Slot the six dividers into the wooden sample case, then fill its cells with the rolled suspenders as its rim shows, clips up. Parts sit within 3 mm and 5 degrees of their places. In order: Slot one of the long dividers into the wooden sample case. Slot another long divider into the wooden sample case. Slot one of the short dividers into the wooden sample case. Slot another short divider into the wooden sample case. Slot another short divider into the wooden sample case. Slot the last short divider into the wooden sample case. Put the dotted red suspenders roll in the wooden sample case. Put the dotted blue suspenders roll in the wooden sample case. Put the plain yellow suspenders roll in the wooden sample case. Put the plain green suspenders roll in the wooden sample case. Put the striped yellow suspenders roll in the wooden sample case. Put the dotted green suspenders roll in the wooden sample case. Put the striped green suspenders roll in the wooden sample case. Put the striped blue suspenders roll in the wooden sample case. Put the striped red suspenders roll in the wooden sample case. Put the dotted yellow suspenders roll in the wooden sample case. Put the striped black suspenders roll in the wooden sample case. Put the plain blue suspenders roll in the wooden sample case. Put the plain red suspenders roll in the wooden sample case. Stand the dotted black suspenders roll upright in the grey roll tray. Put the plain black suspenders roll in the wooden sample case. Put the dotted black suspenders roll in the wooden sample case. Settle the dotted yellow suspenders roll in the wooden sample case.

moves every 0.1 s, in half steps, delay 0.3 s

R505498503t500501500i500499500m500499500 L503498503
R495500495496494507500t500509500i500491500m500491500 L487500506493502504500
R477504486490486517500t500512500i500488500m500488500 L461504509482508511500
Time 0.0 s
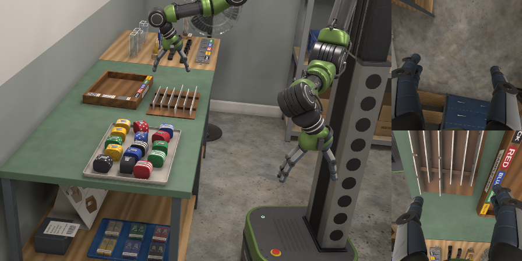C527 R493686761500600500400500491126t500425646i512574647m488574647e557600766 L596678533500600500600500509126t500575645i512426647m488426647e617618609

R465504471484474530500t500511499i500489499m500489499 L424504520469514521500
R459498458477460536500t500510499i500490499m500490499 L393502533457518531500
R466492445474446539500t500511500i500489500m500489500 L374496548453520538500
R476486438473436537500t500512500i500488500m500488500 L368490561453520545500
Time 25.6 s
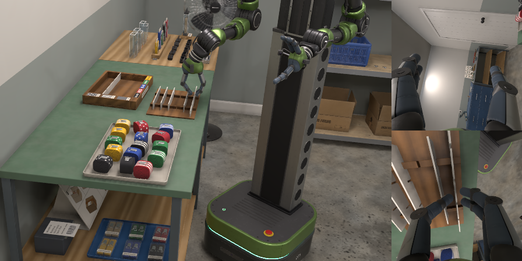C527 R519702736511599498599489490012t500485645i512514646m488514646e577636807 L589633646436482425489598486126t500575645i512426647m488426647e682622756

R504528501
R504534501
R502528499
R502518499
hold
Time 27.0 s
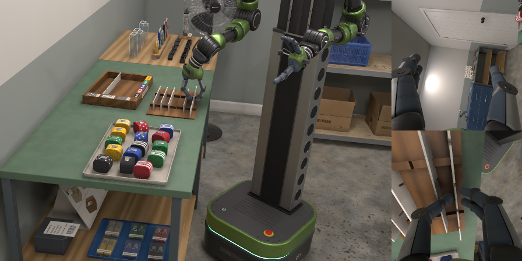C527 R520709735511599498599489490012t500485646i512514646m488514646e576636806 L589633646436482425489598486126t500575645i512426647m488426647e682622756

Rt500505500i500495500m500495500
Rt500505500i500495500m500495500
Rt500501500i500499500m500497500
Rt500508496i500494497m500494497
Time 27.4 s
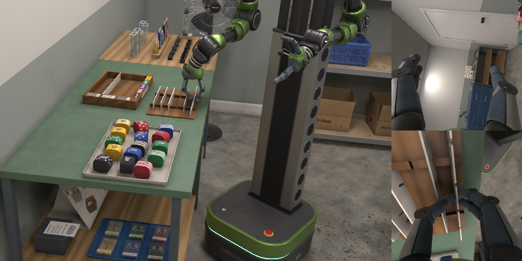C527 R520709736511599498599489490002t500490646i512509647m488510647e576636806 L589633646436482425489598486126t500575645i512426647m488426647e682622756

Rt500516491i500488494m500489494
Rt500521488i500484492m500485492
hold
R502484499i500484492m500484492
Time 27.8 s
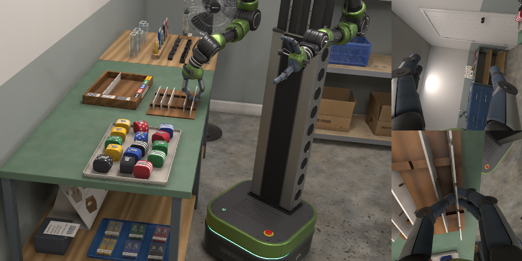C527 R520709736511599498599489490000t500492646i512508647m488507647e576636806 L589633646436482425489598486126t500575645i512426647m488426647e682622756

R502458499
R483430507
R449414519502500499500
R405420531501502498500
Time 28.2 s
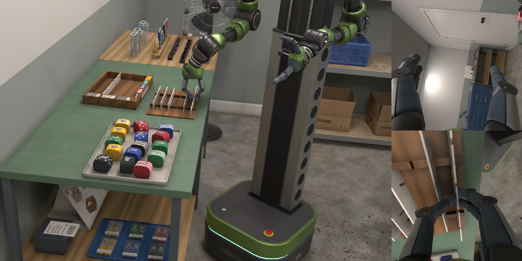C527 R520707735511599498599489490000t500493645i512507646m488507646e576636806 L589633646436482425489598486126t500575645i512426647m488426647e682622756

R367444542
R342472551501502498500
R329490555499502498500
R325496556500504500500
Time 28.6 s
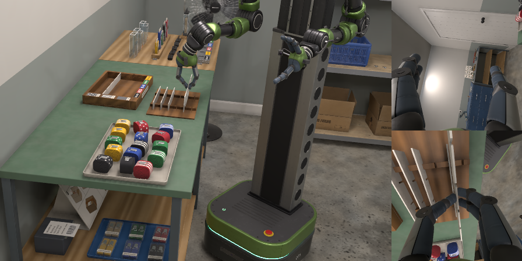C527 R510694739512599498599488490000t500493645i512507646m488507646e577636804 L590633646436482425489598486126t500575645i512426647m488426647e682622756

R325498556500504500500
R327500558502504499500
R327504558
R340510552500502500500
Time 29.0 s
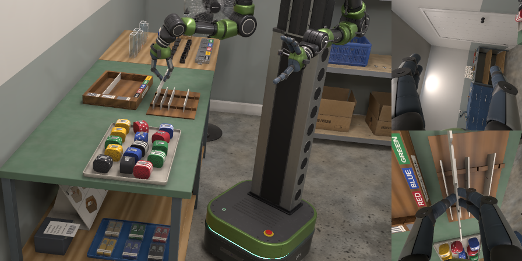C527 R482692748514599498598486488000t500493645i512507646m488507646e569639790 L589633646436482425489598486126t500575645i512426647m488426647e682622756

R363516545
R401518532
R445516518
R481510506
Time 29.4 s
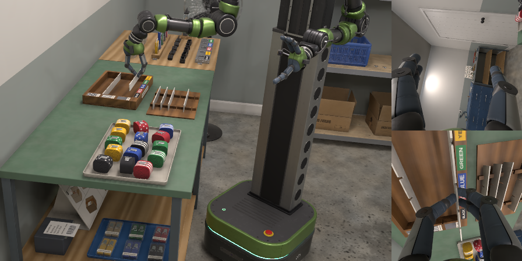C527 R453693757515599498598485487000t500493645i512507646m488507646e547637781 L589633646436482425489598486126t500575645i512426647m488426647e682622756

hold
R502500499
hold
hold
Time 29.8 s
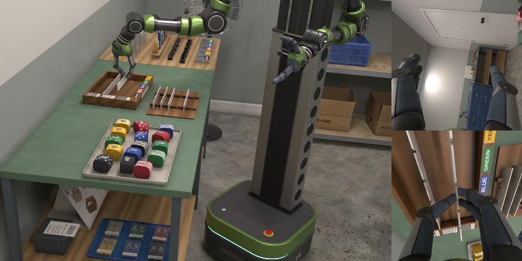C527 R443696760515599498598485487000t500493645i512507646m488507646e536635780 L589633646436482425489598486126t500575645i512426647m488426647e682622756

hold
R504508501498502499500
R506518500495502497500
R506522500
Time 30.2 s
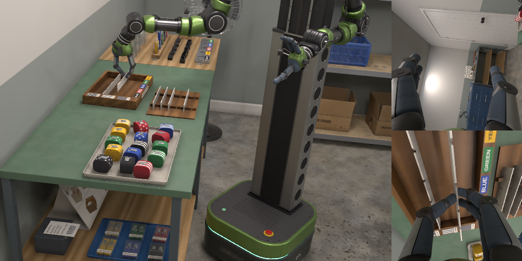C527 R443696760515599498598485487000t500493645i512507646m488507646e536635780 L589633646436482425489598486126t500575645i512426647m488426647e682622756

R504518501496500499500
R503512503
R504510505
R504508505
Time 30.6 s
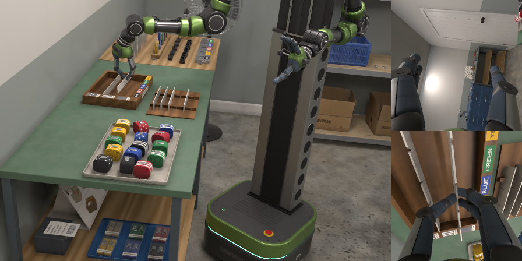C527 R444699760516599496598484486000t500493645i512507646m488507646e536635780 L589633646436482425489598486126t500575645i512426647m488426647e682622756

R503510503502500499500
R502510499504500501500
R501512498506500500500
R501510498
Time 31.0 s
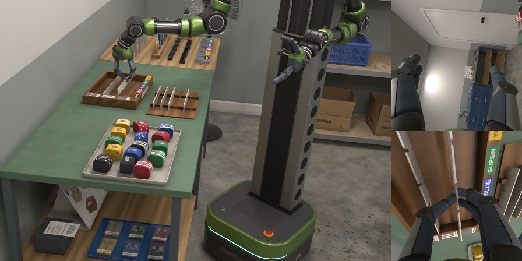C527 R444701761516599495598484486000t500493645i512507646m488507646e536635780 L589633646436482425489598486126t500575645i512426647m488426647e682622756

hold
hold
hold
hold
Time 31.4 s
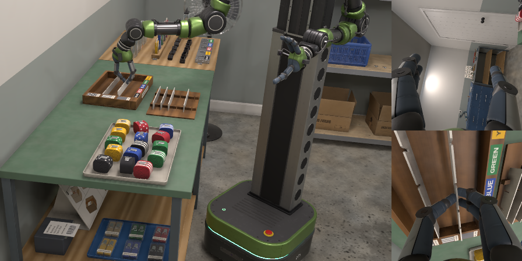C527 R444703760516599497598484486000t500493645i512507646m488507646e536634780 L589633646436482425489598486126t500575645i512426647m488426647e682622756

Rt500518490
hold
R504498501
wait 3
R502502501
R502506501
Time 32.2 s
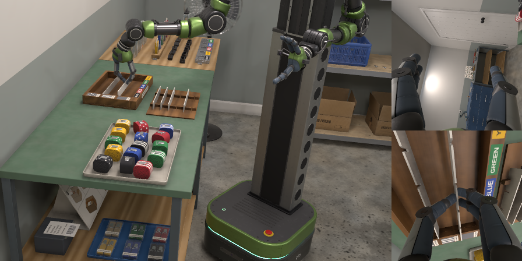C527 R444704760516599497598484486000t500493645i512507646m488507646e536634780 L589633646436482425489598486126t500575645i512426647m488426647e682622756

R502506501
R500504500
R498502501
R496500501
R496500501
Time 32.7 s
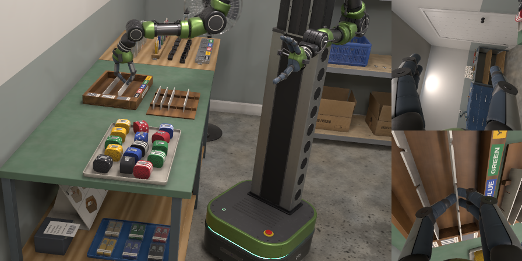C527 R444704760516599497598484486000t500493645i512507646m488507646e536634780 L589633646436482425489598486126t500575645i512426647m488426647e682622756

R496500501
R500502500
R504502501t500517491i500483491
R506504500500500500500
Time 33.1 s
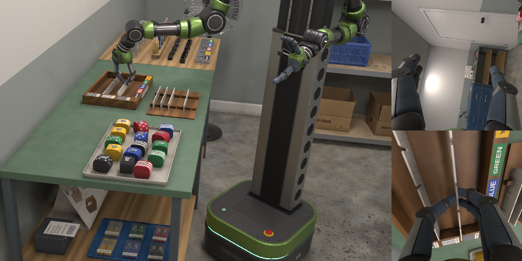C527 R443705760516599497598484486000t500493644i512507646m488507646e535634780 L589633646436482425489598486126t500575645i512426647m488426647e682622756

R506504500
Rt500516492i500487494m500487494
Rt500514492
hold
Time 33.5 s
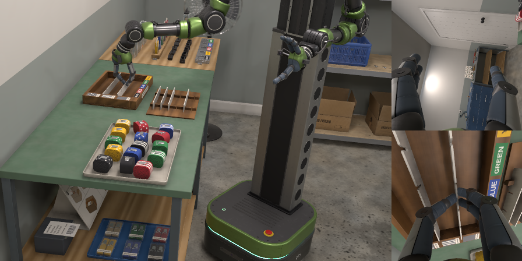C527 R443706760516599497598484486000t500496643i512505645m488505645e535634780 L589633646436482425489598486126t500575645i512426647m488426647e682622756

hold
R504488501
R504470501
R504454501
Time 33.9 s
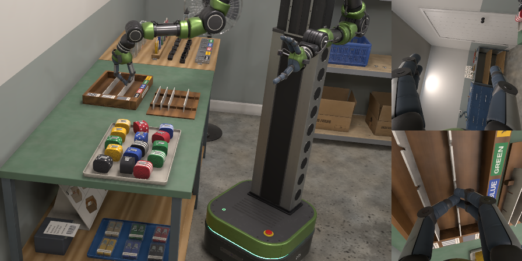C527 R443705760516599497598484486000t500498642i512504645m488503645e535634780 L589633646436482425489598486126t500575645i512426647m488426647e682622756

R504448501
R504460501
R502476501
hold
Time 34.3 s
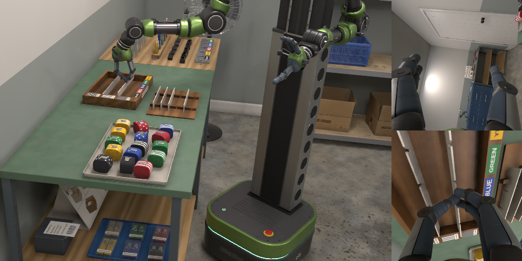C527 R444701760516599497598484486000t500498642i512503645m488503645e535634780 L589633646436482425489598486126t500575645i512426647m488426647e682622756

R500494500
hold
hold
R502498501
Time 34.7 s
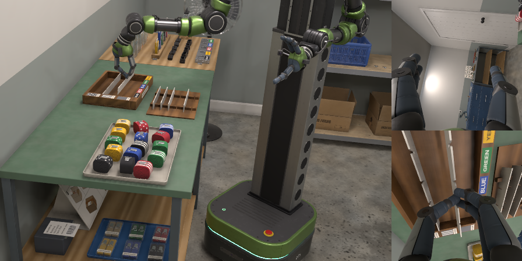C527 R444697760516599497598484486000t500498642i512503645m488503645e536635780 L589633646436482425489598486126t500575645i512426647m488426647e682622756

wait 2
R500502500485502490500
R496508501470504482500
R496512501472504483500
R499514502
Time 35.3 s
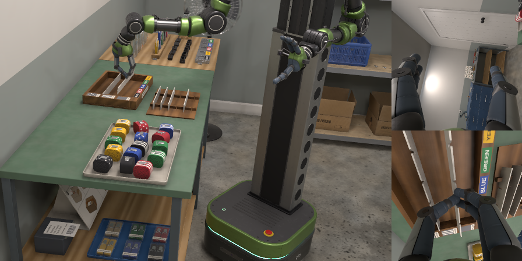C527 R444697760516599497598483486000t500498642i512503645m488503645e536635780 L589633646436482425489598486126t500575645i512426647m488426647e682622756

R501512504
R504508507498500499500
R506508507
R505512505500500500500
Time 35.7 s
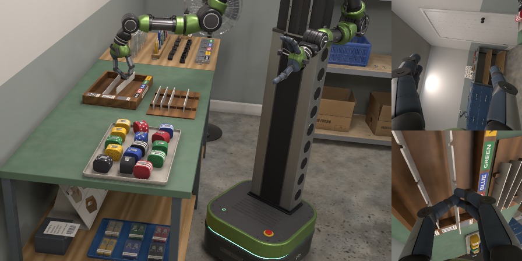C527 R443699760524596484596473487000t500498642i512504645m488504645e531633781 L589633646436482425489598486126t500575645i512426647m488426647e682622756

R504518501504500501500
R504522499506500500500
R504524499506500498500
hold
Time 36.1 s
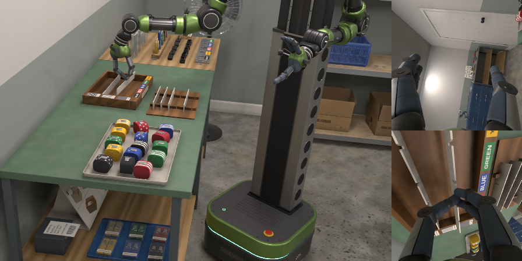C527 R443699760524595483595473487000t500498642i512504645m488504645e531633781 L590633646436482425489598486126t500575645i512426647m488426647e682622756

hold
hold
R506500500
R506480500
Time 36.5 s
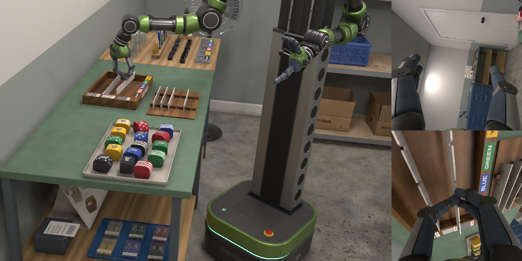C527 R443700760524596486596474486000t500498642i512504644m488504645e530632781 L590633646436482425489598486126t500575645i512426647m488426647e682622756

R504474499
R500474500m500488494
hold
hold
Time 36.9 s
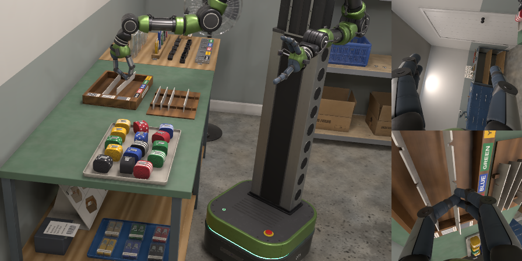C527 R444699760525596486595473486000t500498642i512504645m488504645e531633781 L589633646436482425489598486126t500575645i512426647m488426647e682622756

hold
hold
hold
hold
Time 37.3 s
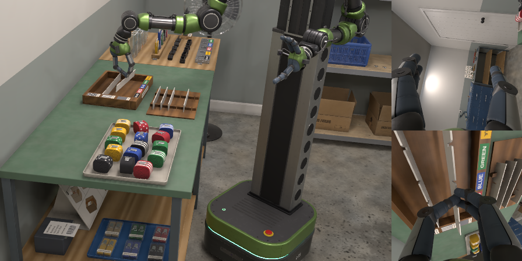C527 R443696760525596486595473486000t500498642i512504645m488504645e531633781 L589633646436482425489598486126t500575645i512426647m488426647e682622756

hold
R504506499489500491500
R504514499480502481500
R504518501480502481500
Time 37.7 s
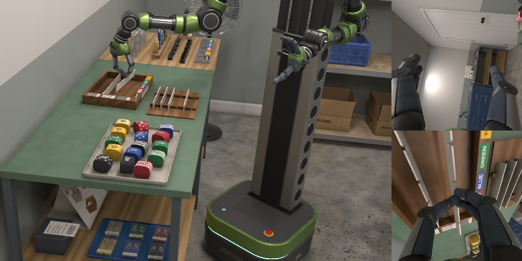C527 R443696760525596486595473486000t500498642i512504645m488504645e531633781 L589633646436482425489598486126t500575645i512426647m488426647e682622756

R502518501
R504514505
R503508510
R505508509
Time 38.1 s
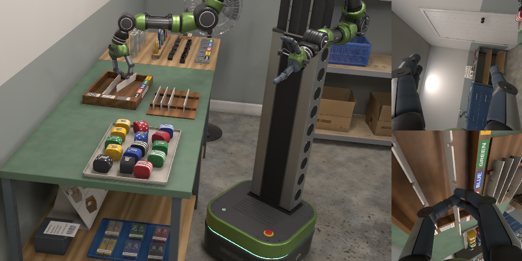C527 R444699760533592477592464489000t500498642i512504645m488504645e527631782 L589633646436482425489598486126t500575645i512426647m488426647e682622756

R504510505
R504512499502500501500
R501512496506500500500t500513493
R503510495
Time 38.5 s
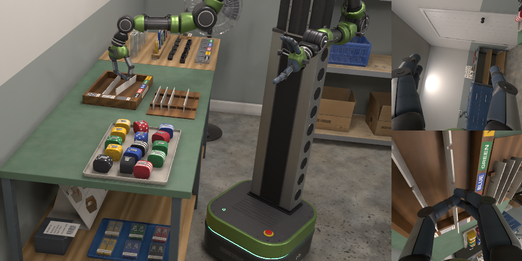C527 R444701761534591476592463489000t500499642i512503645m488503645e526631782 L589633646436482425489598486126t500575645i512426647m488426647e682622756

R503510497
hold
hold
R503486497
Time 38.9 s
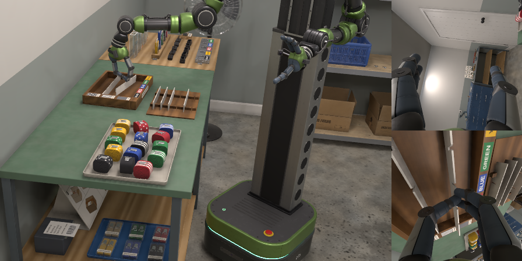C527 R444702761534592479592463488000t500500641i512504645m488503645e525631782 L589633646436482425489598486126t500575645i512426647m488426647e682622756

R504468499
R501462498i500488494
R502472499
R504484501
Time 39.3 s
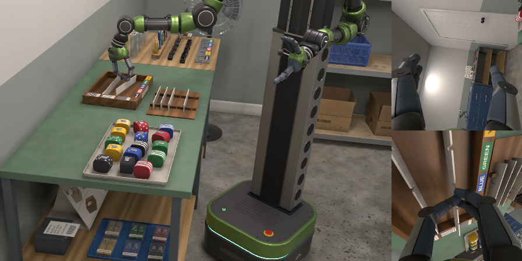C527 R444701760534592479592463488000t500500642i512503645m488503645e526631782 L589633646436482425489598486126t500575645i512426647m488426647e682622756

hold
hold
hold
Rt500510494i500490495m500490495
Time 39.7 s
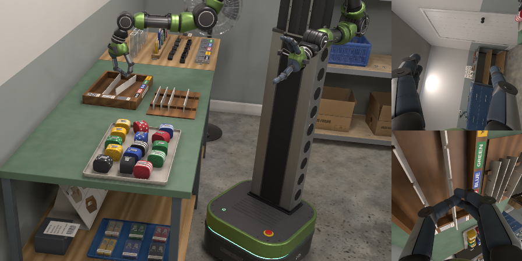C527 R444697760534592479592463488000t500500642i512503645m488503645e526631782 L589633646436482425489598486126t500575645i512426647m488426647e682622756

Rt500504498i500495498m500496498
Rt500498501i500500501m500501500
Rt500495502i500503501m500503501
R506498498495500505500
R509498495487498514500
R511500495484498517500
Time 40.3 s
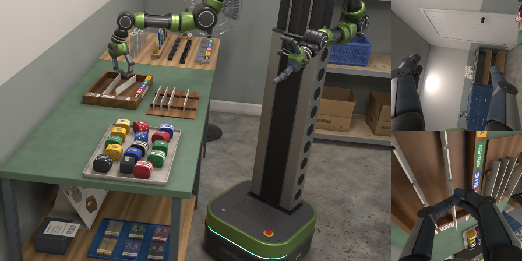C527 R444697760534592479592463488000t500498642i512504645m488504645e526631782 L589633646436482425489598486126t500575645i512426647m488426647e682622756

R508504498487498514500t500503499i500497499m500498499
R506510500t500511495i500491496m500492496
R502514501t500517490i500486493m500486493
R503514503t500513493i500489495m500489495
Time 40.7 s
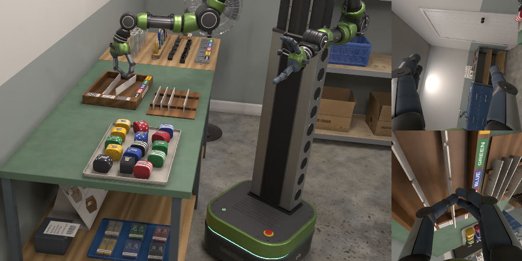C527 R445697760529592474594468490000t500494644i512506646m488506646e531633783 L589633646436482425489598486126t500575645i512426647m488426647e682622756

R502510508t500505497i500495498m500495498
R503508510t500498501i500500501m500501501
R502508508t500496502i500502501m500503501
R503510503502500499500i500502501
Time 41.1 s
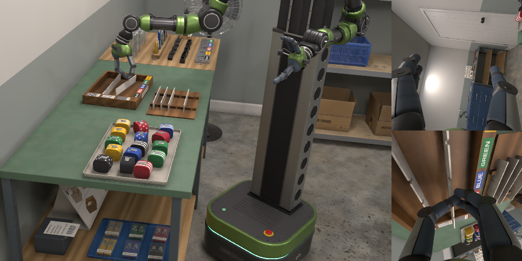C527 R445699760526592472595470492000t500499642i512503644m488503644e532634783 L589633646436482425489598486126t500575645i512426647m488426647e682622756

R501512498504500501500
R502512493506500500500
Rt500505498i500495498m500494498
Rt500511494i500488494m500488495
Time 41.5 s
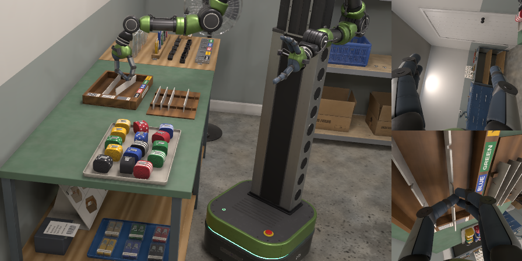C527 R445701761527592472595470491000t500496643i512505646m488506645e532634784 L589633646436482425489598486126t500575645i512426647m488426647e682622756

R503508497t500512493i500486493m500486494
Rt500509495i500488494m500489495
Rt500505498i500493497m500493497
Rt500501500i500496498m500496498
